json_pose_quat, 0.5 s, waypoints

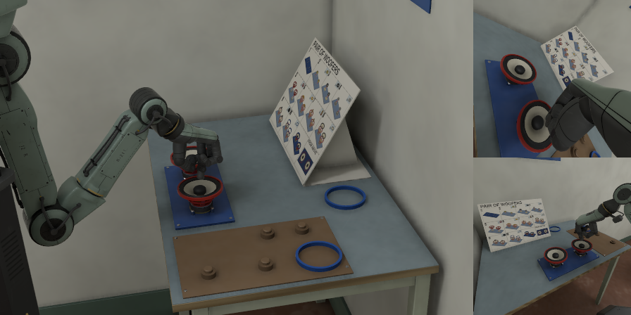R 422 -246 105, -3 -14 -99, 94 -34 2, 0, tips 30 55 99, 23 58 149, 8 52 90, -13 48 84. Base. Camera -947 -1022 999, 79 39 -48, 42 -91 -5
{"arm": {"position": [0.422, -0.246, 0.105], "rotation": [0.047, 0.816, 0.573, -0.053], "gripper": 0.000, "thumb": [0.030, 0.055, 0.099], "index": [0.023, 0.058, 0.149], "middle": [0.008, 0.052, 0.090], "ring": [-0.013, 0.048, 0.084]}, "base": [0.000, 0.000, 0.000]}

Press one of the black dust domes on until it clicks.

{"arm": {"position": [0.422, -0.244, 0.093], "rotation": [0.001, 0.846, 0.533, -0.003], "thumb": [0.027, 0.053, 0.096], "index": [0.023, 0.055, 0.148], "ring": [-0.014, 0.048, 0.080]}}
